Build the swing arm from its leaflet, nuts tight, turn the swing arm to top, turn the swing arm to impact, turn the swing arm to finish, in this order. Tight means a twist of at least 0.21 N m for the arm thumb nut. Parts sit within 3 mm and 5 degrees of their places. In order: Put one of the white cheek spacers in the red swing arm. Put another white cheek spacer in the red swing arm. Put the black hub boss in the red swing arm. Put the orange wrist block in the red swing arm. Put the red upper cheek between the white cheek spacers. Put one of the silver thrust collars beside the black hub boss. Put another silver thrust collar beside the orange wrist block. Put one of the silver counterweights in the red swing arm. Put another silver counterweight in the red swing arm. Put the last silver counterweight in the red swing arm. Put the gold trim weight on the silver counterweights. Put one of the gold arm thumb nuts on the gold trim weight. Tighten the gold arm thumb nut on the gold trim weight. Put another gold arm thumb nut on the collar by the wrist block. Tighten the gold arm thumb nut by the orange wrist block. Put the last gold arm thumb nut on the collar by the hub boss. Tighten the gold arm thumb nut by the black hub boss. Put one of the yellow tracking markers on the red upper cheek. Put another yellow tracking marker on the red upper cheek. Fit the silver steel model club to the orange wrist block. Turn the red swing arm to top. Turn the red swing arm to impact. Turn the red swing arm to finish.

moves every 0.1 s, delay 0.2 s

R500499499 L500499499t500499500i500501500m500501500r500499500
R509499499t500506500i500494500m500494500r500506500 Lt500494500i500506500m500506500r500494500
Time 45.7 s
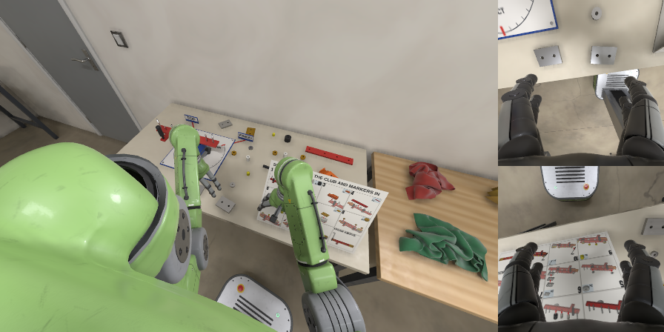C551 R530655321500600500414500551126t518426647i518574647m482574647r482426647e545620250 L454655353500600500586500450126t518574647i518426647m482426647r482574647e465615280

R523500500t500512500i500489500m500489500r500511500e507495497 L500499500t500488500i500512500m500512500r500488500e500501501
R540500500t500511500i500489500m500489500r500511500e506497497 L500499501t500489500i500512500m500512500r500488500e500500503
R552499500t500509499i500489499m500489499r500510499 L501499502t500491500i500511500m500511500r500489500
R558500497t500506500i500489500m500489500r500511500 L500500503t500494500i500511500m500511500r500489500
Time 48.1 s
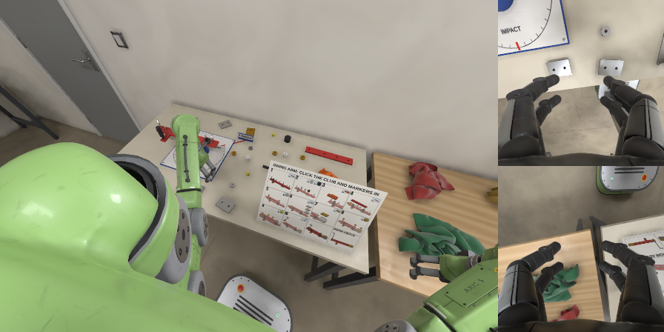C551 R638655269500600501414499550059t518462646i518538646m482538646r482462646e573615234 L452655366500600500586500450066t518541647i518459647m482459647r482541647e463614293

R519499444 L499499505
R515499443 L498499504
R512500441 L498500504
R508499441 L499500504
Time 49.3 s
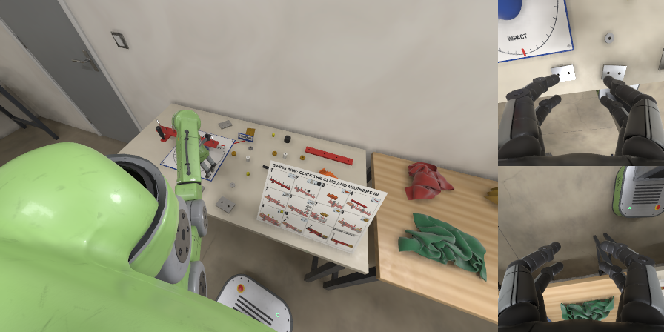C551 R647656195500600501414500550059t518462646i518538646m482538646r482462646e575612215 L451656373500600500586500449066t518541647i518459647m482459647r482541647e462613299

R467500471 L499499502
R467500489 L498500502
R472499502e479506508 L498500502
R482499506e487506506
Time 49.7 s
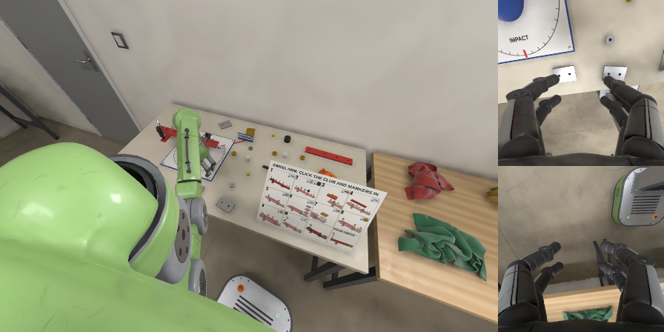C551 R636656182501600500414500551059t518462646i518538646m482538646r482462646e568612214 L451656374500600500586500450066t518541647i518459647m482459647r482541647e462613301

R492500504
hold
hold
hold
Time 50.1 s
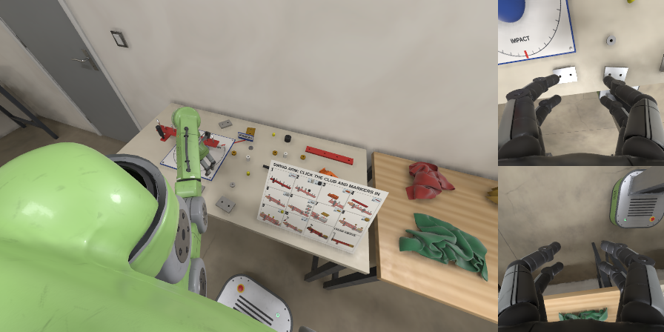C551 R631654183500600500414501551059t518462646i518538646m482538646r482462646e564613215 L451655374500600500586500450066t518541647i518459647m482459647r482541647e462612300

hold
hold
L498500499
R499500499
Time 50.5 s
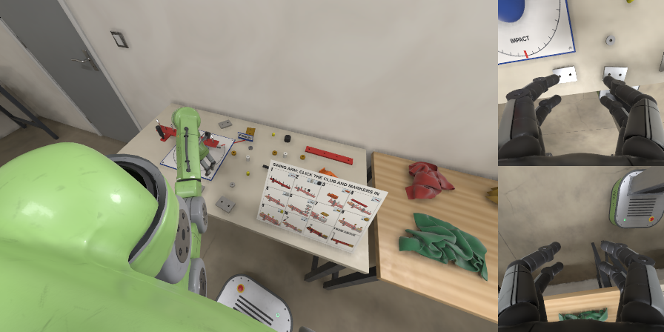C551 R631655184500600500414500551059t518462646i518538646m482538646r482462646e564613215 L451655374500600500586500450066t518541647i518459647m482459647r482541647e462612301

R499500499
hold
hold
R499499499 L500498499
R499494499e500494500 L500493499e500493499
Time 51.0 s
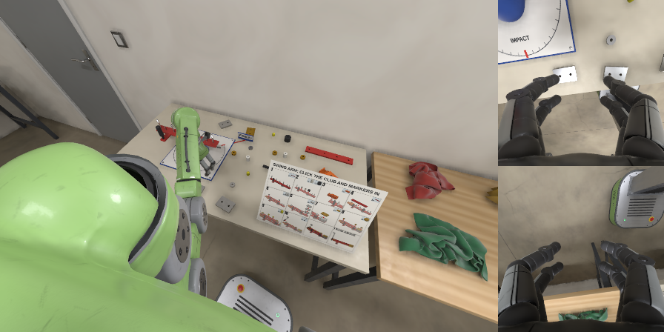C551 R631655184500600500414500551059t518462646i518538646m482538646r482462646e564613215 L450655374500600500586500450066t518541647i518459647m482459647r482541647e462612301

R499486499e501486500 L499486499e500485499
R500478499e501479500 L499478500e500478500
R500474499e501476500 L499474499e500476500
R499475499e501475500 L500474499e500476500
